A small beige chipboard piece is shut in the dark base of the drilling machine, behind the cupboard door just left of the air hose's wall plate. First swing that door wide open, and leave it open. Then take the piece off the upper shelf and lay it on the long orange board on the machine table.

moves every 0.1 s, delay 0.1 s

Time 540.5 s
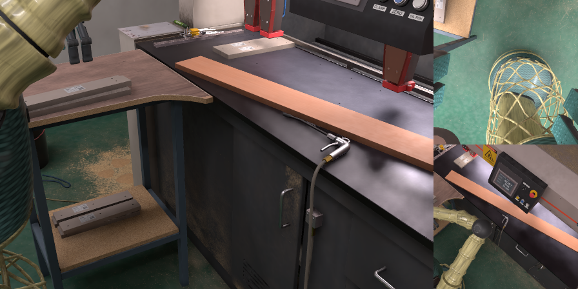C528 R416591541499600500549501413112e494489463

hold
R502501500
R505503499501500499500
R509507499501499498500
R512509499502499498493
R520515498503499497500
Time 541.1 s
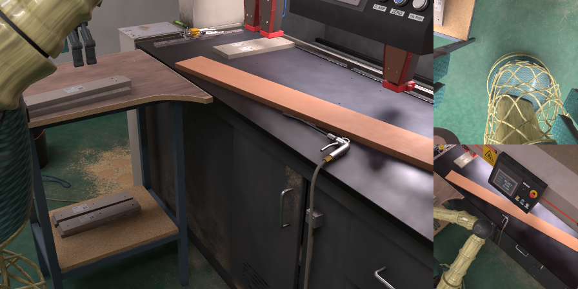C528 R419594540501600502550501413106e495489461

R531523496505498494493
R539529494506497493500
R543531494506497492494
R544532494506498492500
R544533495507498492494
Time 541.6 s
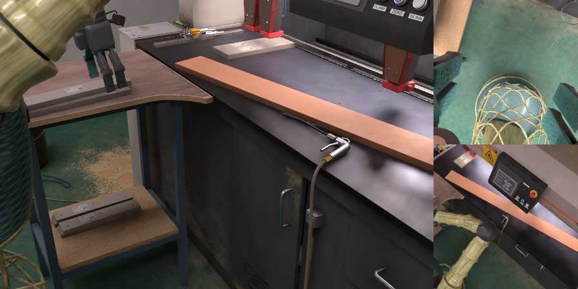C528 R437608538512599511554503416095e500490457

R544533495507497492500
R544532494507497491495
R544532494507497491500
R543532494507497492494
R544533494507498492500
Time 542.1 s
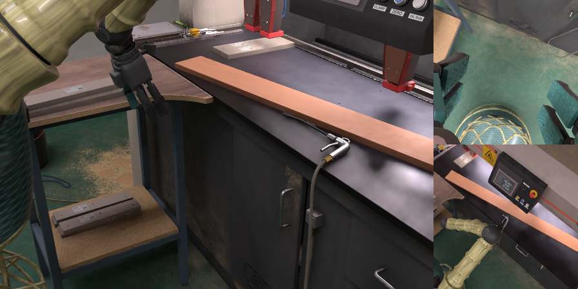C528 R463627534526593525559505420080e507496451

R544533495507498492494
R544533495507497491500e521528492
R543533495507497491495e523532490
R543534494507497491500e524536488
R542536494507497491495e525540487
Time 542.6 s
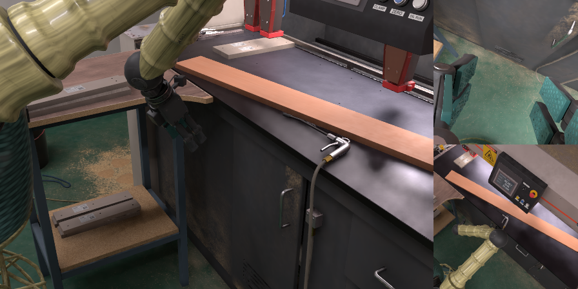C528 R486645531538585538564506423069e518511445

R541536494508498491500e525544485
R540537494508497491495e524546483
R539538493508497490500e522548483
R538539493508497490495e519550484
R536541494508497490500e518552482
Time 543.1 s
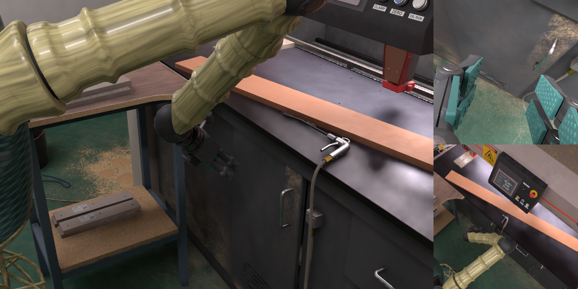C528 R505663528547573549569505427058e528529439

R535542493509497490495
R533542492509497490500
R532543492509496490496
R530543493509496489500
R528543493509497489500
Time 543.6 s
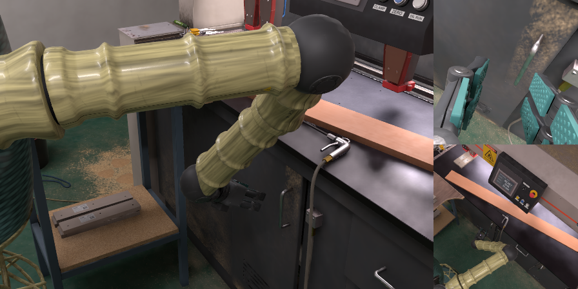C528 R523686523555555562574502433047e535556430

R522536493508498492500e502546487
R514525495505498494500e501533488
R508513497503499496500e500518494
hold
hold
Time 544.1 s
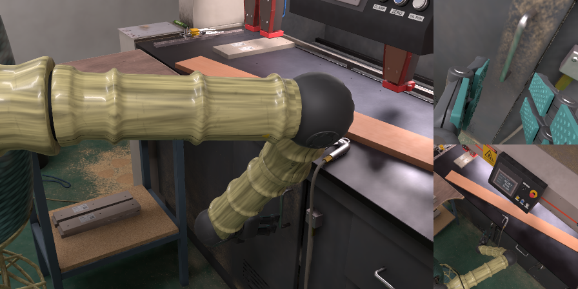C528 R531700521559542569576500435047e536576425

hold
R500500501500500500497
R503501504
R507502509500500500494
R513504515
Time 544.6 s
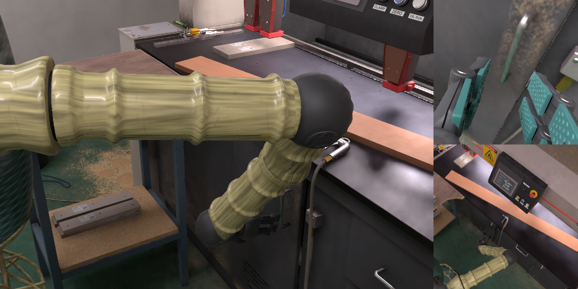C528 R533700522559542569576500435040e536577426

R517505519500500500495
R518505521
R518504522500500500495
R517504520
R515504517e498504507
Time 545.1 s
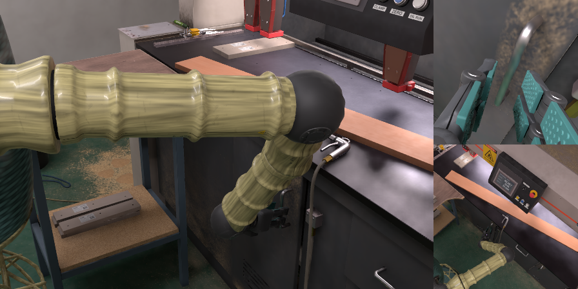C528 R542703532559542569576500436031e535578432

R510503512
R506502507
hold
hold
R501500501500500500469
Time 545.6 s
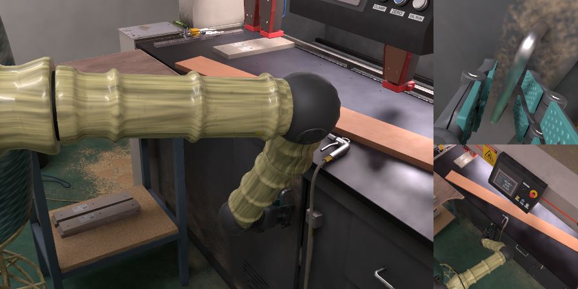C528 R545704536559542569576500435031e534580434

hold
hold
hold
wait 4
R496500498
R490500496500501500500
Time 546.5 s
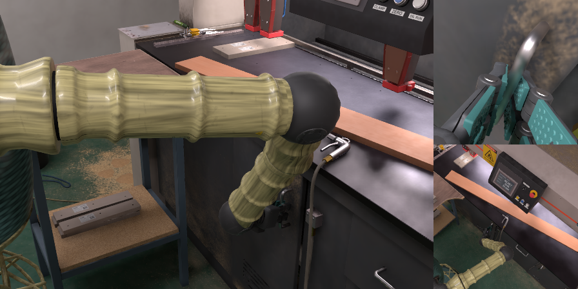C528 R546704537559542569576500435009e534580435

R481500492500503500500
R473500490500504500500
R464500489500504501500
R457500489500505501500e497511505
R451500491500506500500e495517509
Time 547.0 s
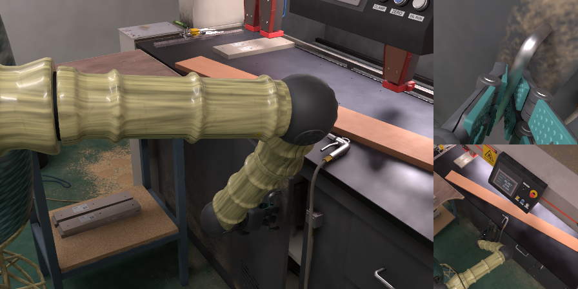C528 R532704533563542565572500430010e533583437

R448500494500506500500e493520513
R446501497500506500500
R447501501500506500500
R446501505500506501500
R447501509500507501500e482529527
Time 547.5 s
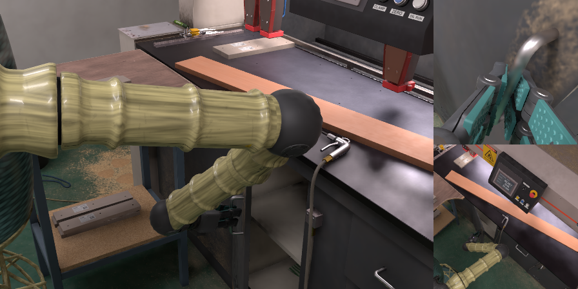C528 R505704531571542556562500422010e527595448

R447501513500507500500e479531529
R448501516500506500500e476531531
R449501520500506501500e473530532
R451501524500506501500e471529532
R452501528500506501500
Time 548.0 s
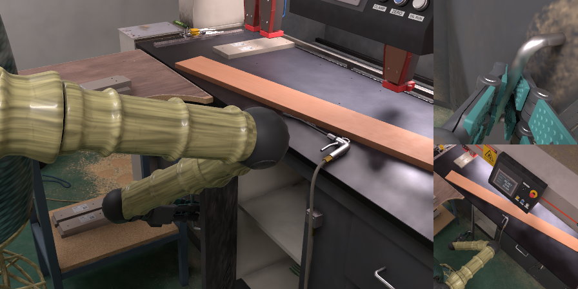C528 R481704539577542547552500415010e517608460

R455501530500506500500
R457501534500506500500
R460501536500506501500e462523531
R465500536500506501500e464521527
R470500534501505501500
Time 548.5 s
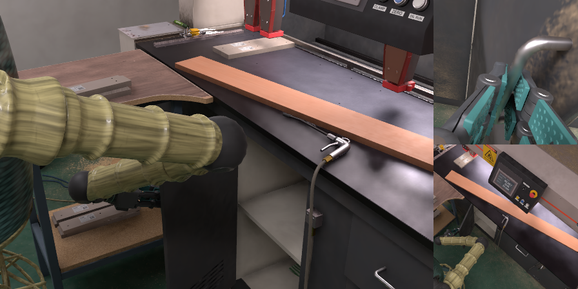C528 R457704557583542536540499408010e495623481

R477500529501504501500
R483500522500503500500
R489500514
R493500509500500501500
R496500504500500501500
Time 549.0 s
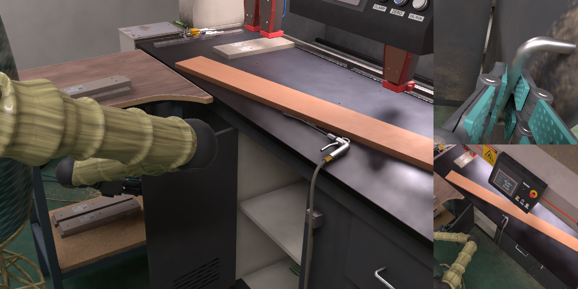C528 R449704569586541531534500406010e485626489

hold
hold
R500500500500500500500
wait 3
R500500500500500500516
hold
hold
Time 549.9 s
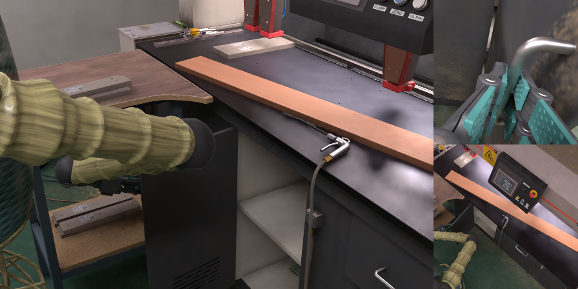C528 R448704570586542531534500406013e485626490

hold
R499500500
R493500497
R485500494
R473500490
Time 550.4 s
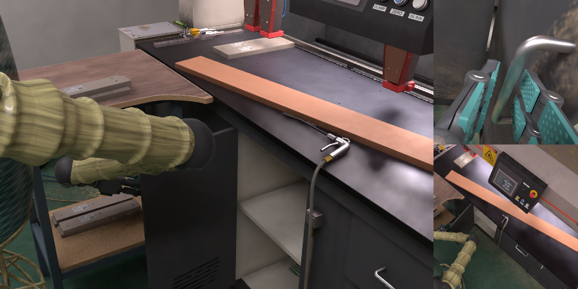C528 R447705570586542531534500406026e484626490

R463500486
R467500475499499501500e491504504
R481500463499497503503e504483508
R502501454498496503500e521475500
R519500453498496504503
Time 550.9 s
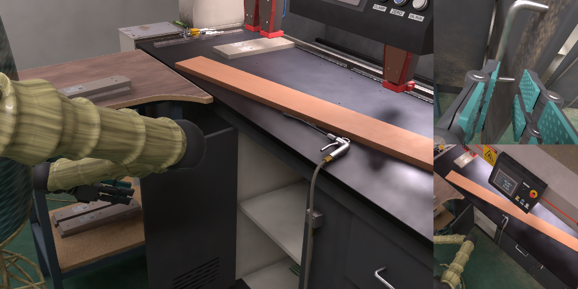C528 R432705558584544532536500407027e480626493

R529501453498497504500
R533501456498497504507
R539505464497497505500
R545507475497497506509e541480464
R550510491497498506500e537479466
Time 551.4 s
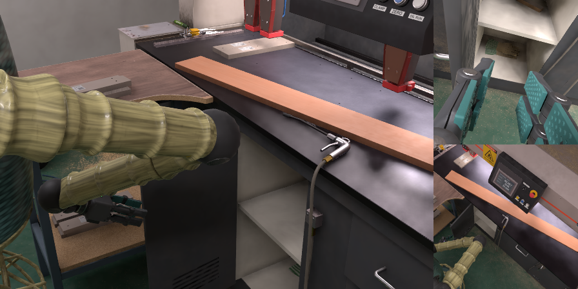C528 R446705535577551537543500410037e500616481

R551512505497499506511e528479474
R550512516497500505500e522481480
R548512521497500505510e517483484
R548513523497500505500e514486486
R548513522497500505511e512488487
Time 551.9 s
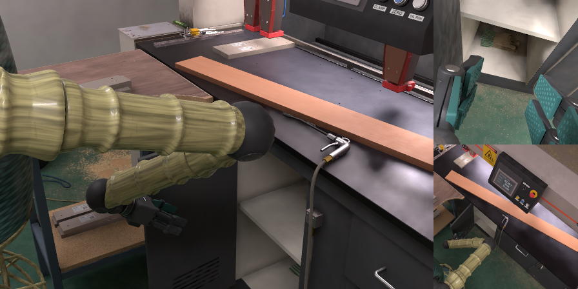C528 R472712538571561536545500411063e514606467

R547512523498500505500e510490489
R547512523498500505510e508491491
R546512522498500505500e506493493
R546512522497500505508e505494494
R541511520498500505500
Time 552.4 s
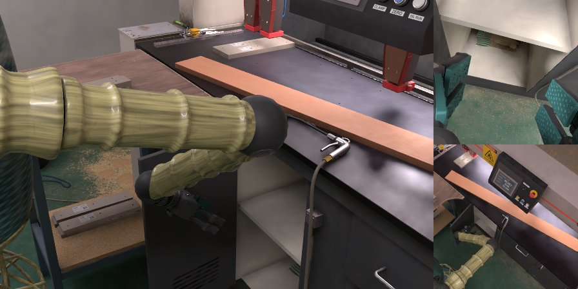C528 R498719550566568532544500410082e519601462

R534509516499500504500
R522505511499500503500
R511502505
R504501503
R503501502
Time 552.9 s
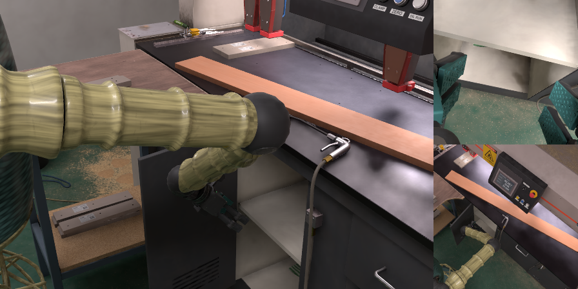C528 R514723557562573530544500410089e519600462

R502501501
R501500500
hold
hold
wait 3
Re502503498
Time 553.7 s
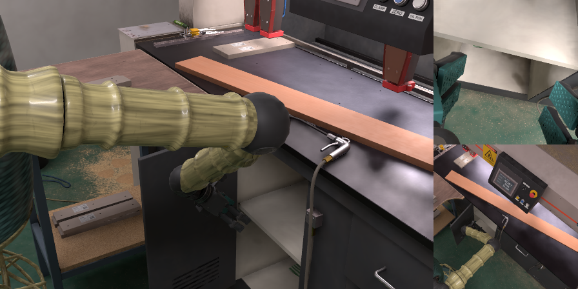C528 R514723557562573530544500410089e519600462

hold
Re503503498
hold
Re503503498
R501498500e504502498
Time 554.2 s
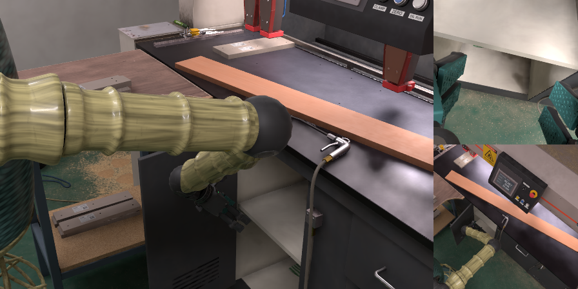C528 R514723557561573530544500410089e520601461

Re504504498
Re504503498
Re504505498
Re504505498
Re504505498
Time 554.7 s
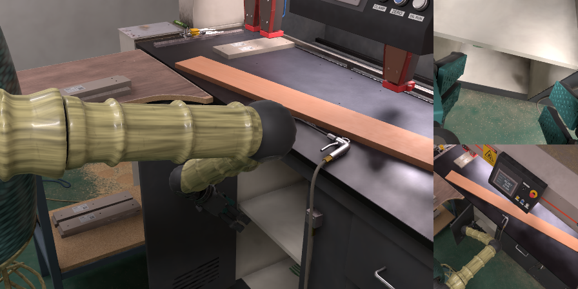C528 R514723557562573530544500410089e523604460

Re504505497
Re504505498
Re504505497
Re504506497
Re504505497
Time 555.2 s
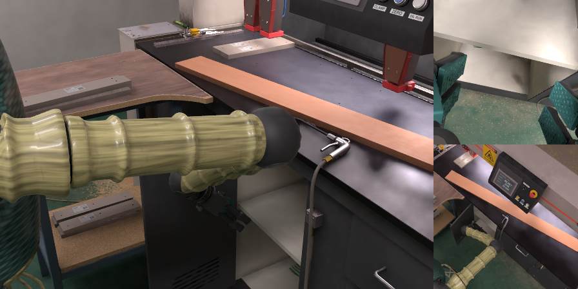C528 R515723557562573530544500410089e525607458

Re504506497
Re504506496
Re503506497
Re503506497
Re503506497
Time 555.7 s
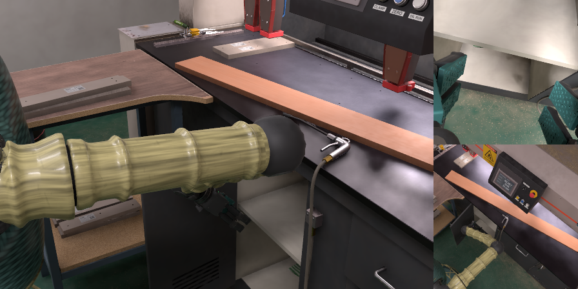C528 R514723557561573530544500410089e526609457

R500501499e503507496
Re502506497
Re502506497
Re502507497
R500500500499500500500e502508496
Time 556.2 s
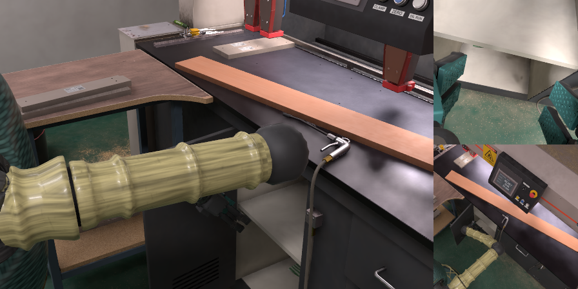C528 R514723557561573530544500410089e528613454

Re502505497
Re500501499
Re500504498
Re501508496
Re501507495
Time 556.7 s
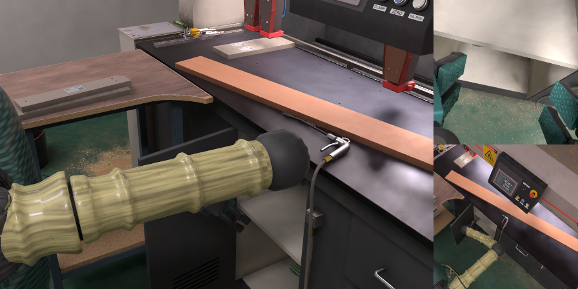C528 R514723557561573530544500410089e528616453

R500500500e501506496
Re500504498
Re500504498
hold
Re501505497
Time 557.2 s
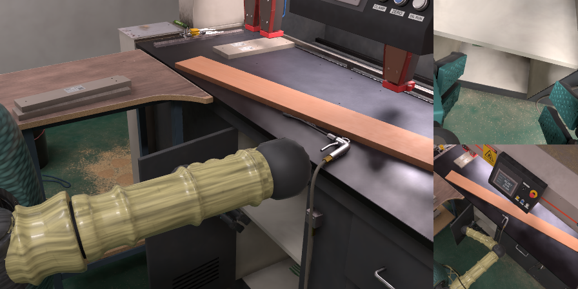C528 R514723557561573530544500410089e529619451

Re501505497
hold
Re500501499
R500501500
hold
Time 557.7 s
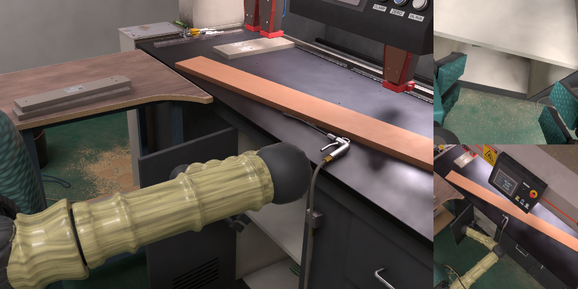C528 R514723557561573530544500410089e529620450

hold
hold
R501500500
R507501503500500499500
R514502506501501498503
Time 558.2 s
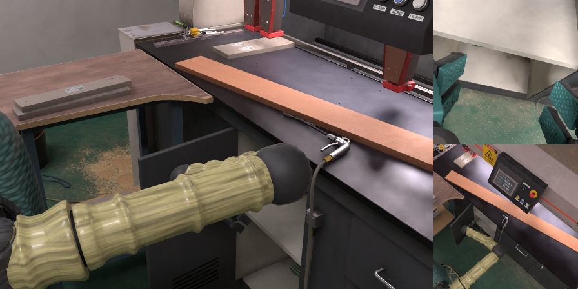C528 R516723558562573530544500410089e529620450

R526504511502501496500
R536506515502501495500e499508504
R544506519502502494500e499512505
R547507520502502493503
R549506520503501493500
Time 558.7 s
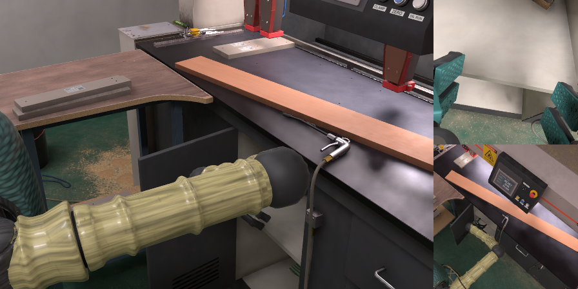C528 R533726565568567530541499409093e528623452

R549506520503501493500e497512508
R549507520502501493500e496517511
R548507520502501493500e495516512
R548506520503501494500e495517513
R548507520503501494503e494518515
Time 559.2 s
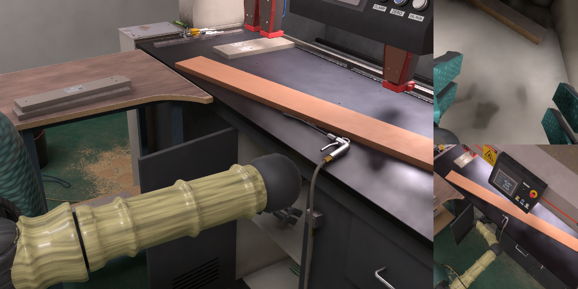C528 R562730576577556530538497408095e526632459

R548507521502501495500e491519517
R548506521502501495500e490522518
R548505520502501495500e489525519
R548508519502501495500
R546506519502501495500
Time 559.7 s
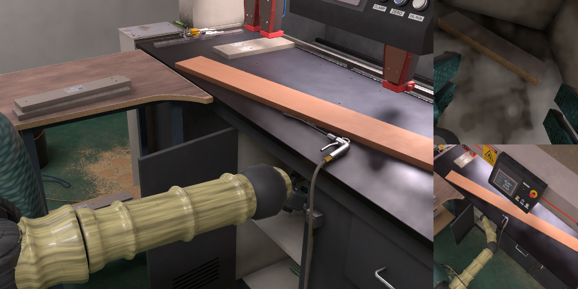C528 R588734586583548529535496407098e520644469

R541505518502500496500
R530504513501500497500
R519502508
R508500504
R503499502
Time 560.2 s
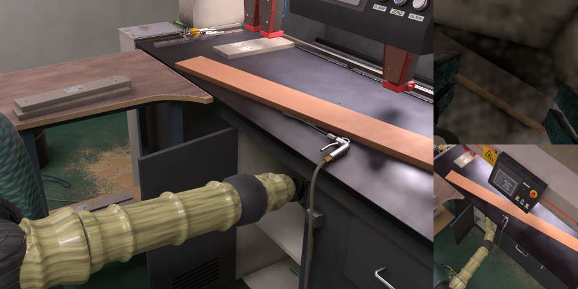C528 R603736592585544529535496406098e513654478

hold
hold
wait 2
R503501500
R508502502
R512503504
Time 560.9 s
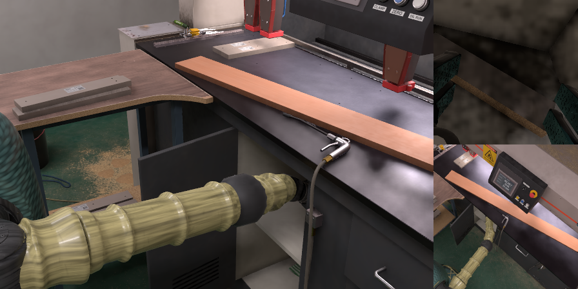C528 R604737592585544530535496406098e511655479

R514502505
R513501503
R510501502
R505502502
hold
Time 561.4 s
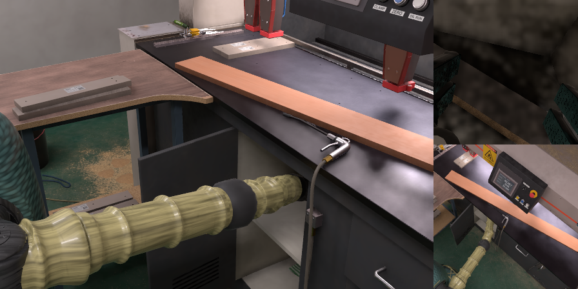C528 R610738594585544530535496406098e507660483

hold
R500500500
R498501501
R493501502
R486500503
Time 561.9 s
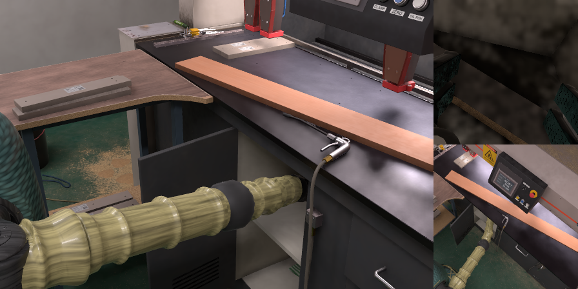C528 R609738595585544530535496406098e506661484

R479500505
R473501507
R468502508
R467501509
R467500509
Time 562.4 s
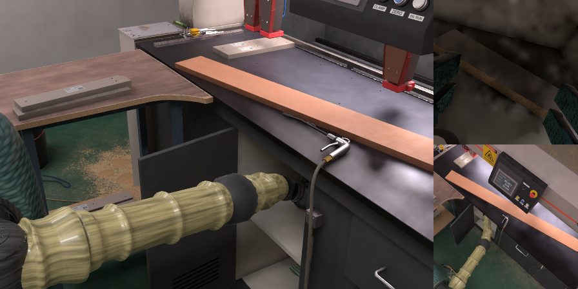C528 R594739599585544530535496406098e508656484

R467501509
R467502509
R470501508
R477500506
R484500505
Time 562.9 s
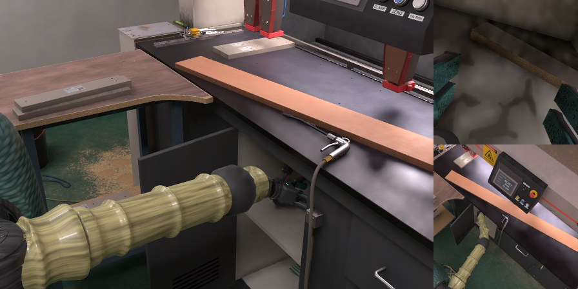C528 R579739603585544530535496406098e507652486

R491501503
R495501501
R498501500
hold
hold
hold
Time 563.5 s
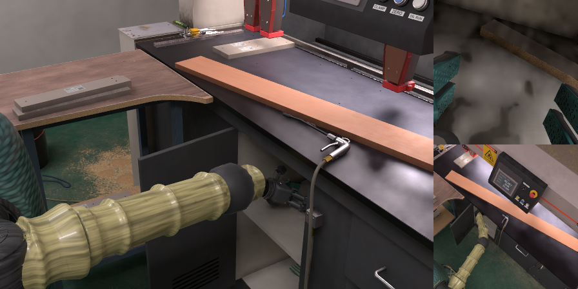C528 R576740604585544530535496406098e506652487

R507499498
R516498496
R527497493
R535497491500500499500
R542497489
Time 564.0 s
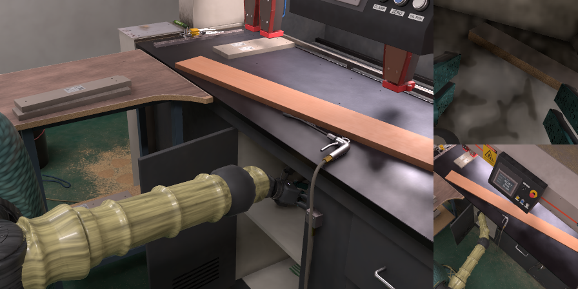C528 R586739601585544529534496406098e507653485

R545499488
R544500488
R540502489
R530502492
R519502495
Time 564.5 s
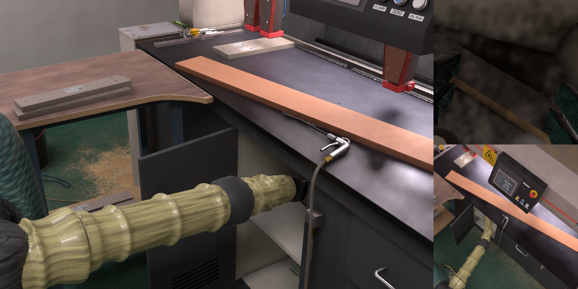C528 R607739595585544529534496406098e506659485

R509501498
hold
hold
R500500499
R500501499
R500502500
